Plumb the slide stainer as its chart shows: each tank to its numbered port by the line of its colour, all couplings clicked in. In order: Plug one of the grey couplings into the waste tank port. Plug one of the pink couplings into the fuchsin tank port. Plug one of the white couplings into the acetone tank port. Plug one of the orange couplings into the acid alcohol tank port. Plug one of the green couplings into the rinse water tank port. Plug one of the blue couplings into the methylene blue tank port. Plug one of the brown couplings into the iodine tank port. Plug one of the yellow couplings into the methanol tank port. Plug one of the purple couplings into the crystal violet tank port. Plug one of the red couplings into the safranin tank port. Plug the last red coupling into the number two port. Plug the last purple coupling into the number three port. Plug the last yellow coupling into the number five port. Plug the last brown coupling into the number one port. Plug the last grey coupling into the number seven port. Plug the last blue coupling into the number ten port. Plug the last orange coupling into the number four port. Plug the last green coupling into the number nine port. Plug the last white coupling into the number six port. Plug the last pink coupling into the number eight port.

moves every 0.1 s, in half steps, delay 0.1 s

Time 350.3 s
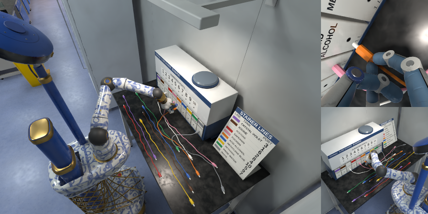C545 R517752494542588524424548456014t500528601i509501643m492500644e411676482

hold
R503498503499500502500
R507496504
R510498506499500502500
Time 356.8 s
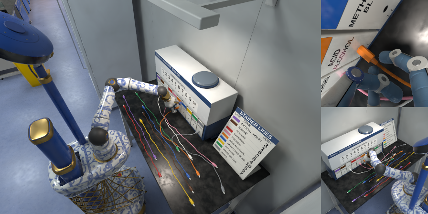C545 R522751497538589524424545453024t500528601i514507645m486507646e418678482

Rt500500502
Rm501500500
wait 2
R489486499500496500500e492494500
R479472497500490500500t500500499e482482494
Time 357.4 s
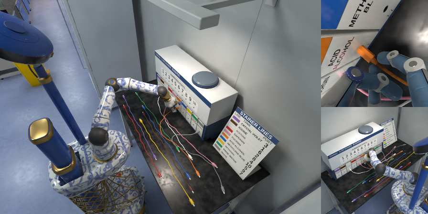C545 R522751497538589524424545453021t500528603i512507646m488507646e418678482

R466468504500482500500e475472490
R456472513500476500500
R448480523500470500500
R442488533500466500500
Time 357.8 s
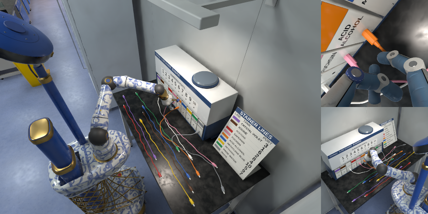C545 R515745498535589528430545444021t500528602i512507646m488507646e413673480

R438496540500466500500
R439502542502466500500e467486492
R439504542502464500500
R439504544502464500500
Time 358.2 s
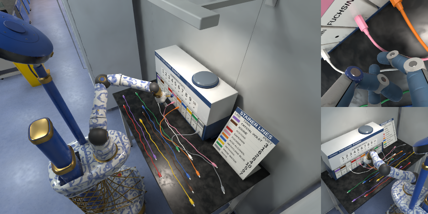C545 R501744507527589537447546429021t500528602i512507646m488507646e405668478

R439504544500464500500t500500499
R439502544500464500500
R439502544502464501500e483494496
R439504544502466501500
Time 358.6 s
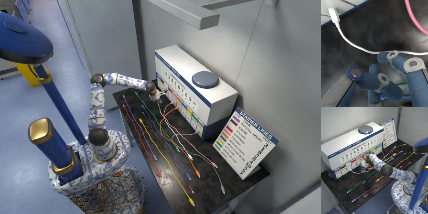C545 R486744518515588544472547416021t500528601i512507646m488507646e399664476

R441504544502466500500t500500501
R441504544502464500500
R439504544502464501500t500500501
R439502544500464502500
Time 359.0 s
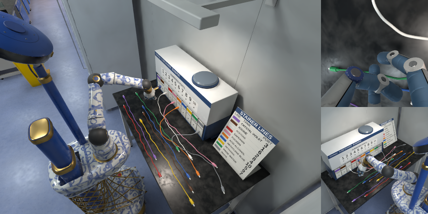C545 R474745527505588548493548413021t500528602i512507646m488507646e397664475

R439502544500464500500e490506502
R440504546502466501500e491510506
R441506546502466501500t500500499e496510507
R443508543502464501500e500510506
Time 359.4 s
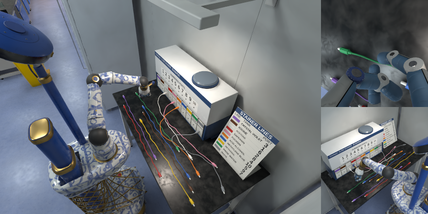C545 R458746538490587547519549415021t500528602i512507646m488507646e394665476

R446512540502468501500e500514508
R454518537502472501500
R464526530502476501500t500500501
R473532525502480501500
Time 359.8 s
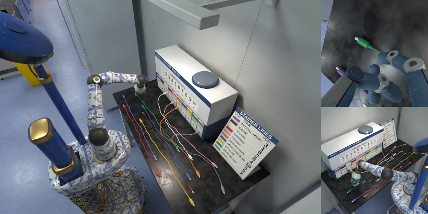C545 R447749546479587545537549421021t500528601i512507646m488507646e394668477

R484532517500486500500
R490526511500492500500
R497514505502496500500
R500506500
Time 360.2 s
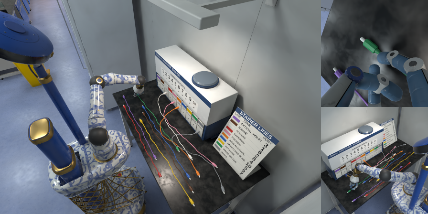C545 R443756550474587542545550426021t500528602i512507646m488507646e396672480

R500500498t500500499
hold
hold
hold
R501504506t500500501
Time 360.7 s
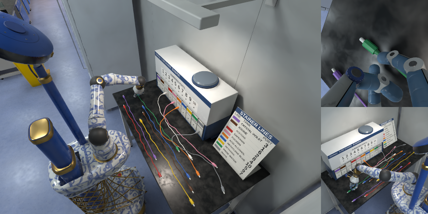C545 R443757550474586543546550426021t500528601i512507646m488507646e396672480

R501510512
R502514514500502500500
R501516510
R499516504
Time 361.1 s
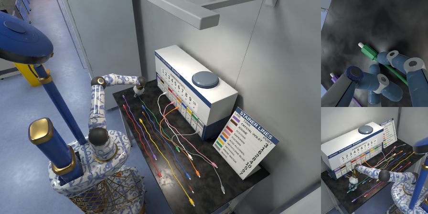C545 R443759553474587543545550426021t500528602i512507646m488507646e397674481

R499514502
Rt500500499
Ri501501502
Ri501502502m500503502
Ri502504503m499505503
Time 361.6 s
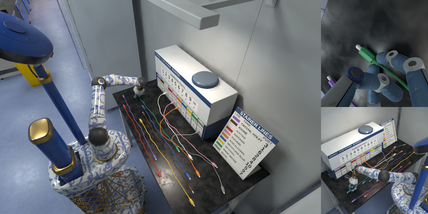C545 R443761553474586543545550426019t500528601i511505646m488505646e397676482

Ri491497497m509498498
Rt500500501i481491488m519491488
Ri483491488m517492488
Ri484495490m515496490
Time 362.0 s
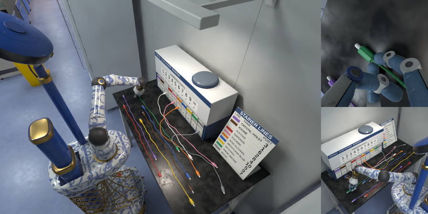C545 R443761553474587543545550426014t500528602i509502645m491501645e397676482

Ri485499492m515500492
Rt500500499m514501493
Rt500500498
Rm515500493
